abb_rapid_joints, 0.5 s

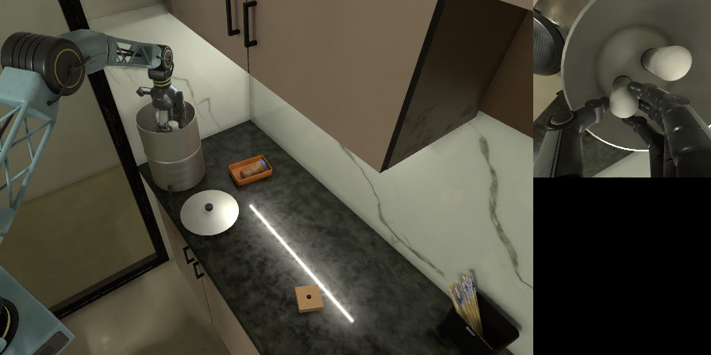R joints -18 55 2 65 -2 60 -4, 866 285 303, 0 0 -100, 91 41 0, 43, tips 0 -31 175, 30 17 177, 0 35 178, -30 11 176. Torso joints 694. Camera 160 -621 1141, 58 39 -72, 56 -83 1
MoveAbsJ [-18.3,54.7,2.1,65.2,-2.0,59.9,-3.9], vmax, fine, tool0;
g_MoveTo 42.6;
Set_thumb [0.0,-30.6,175.1];
Set_index [30.3,16.5,177.5];
Set_middle [0.0,35.3,178.0];
Set_ring [-30.3,10.9,176.0];
Set_torso [693.8];

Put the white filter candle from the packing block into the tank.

MoveAbsJ [-24.2,55.3,-9.1,64.6,8.3,60.8,41.9], vmax, fine, tool0;
g_MoveTo 27.9;
Set_thumb [0.0,-2.1,164.3];
Set_index [30.3,2.0,171.4];
Set_middle [0.0,16.4,173.9];
Set_ring [-30.3,3.0,172.9];
